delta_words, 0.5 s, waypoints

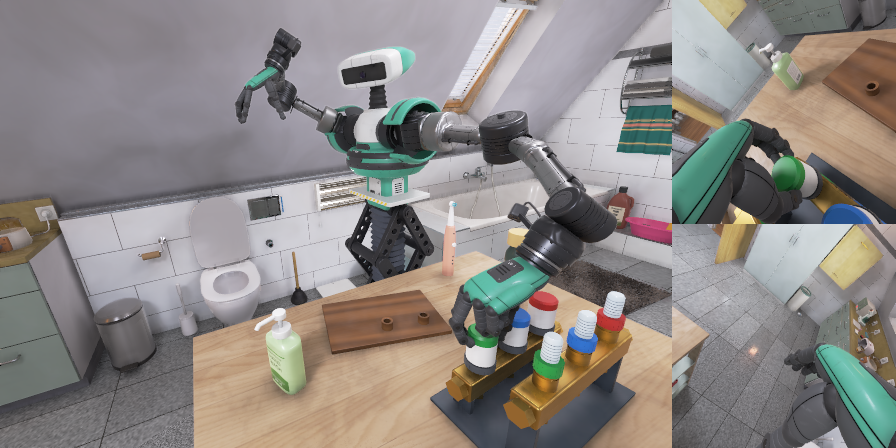R -212 -4 952, 0 100 0, -89 0 -46, 96, tips 15 -12 123, 21 106 124, 4 106 125, -13 107 122, -28 104 102. L 208 343 401, -1 100 -1, 100 1 5, 34, tips 15 -20 124, 25 -70 125, 6 -70 125, -10 -43 56, -22 -42 51. Base. Camera 1393, -2 34 94, 100 7 0

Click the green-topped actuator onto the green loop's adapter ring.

R down 1 near 3 tipaway 0 L down 17 near 1 cw 1 close 15t505455480i496525491m499522490r500500500l501501500 B500500499
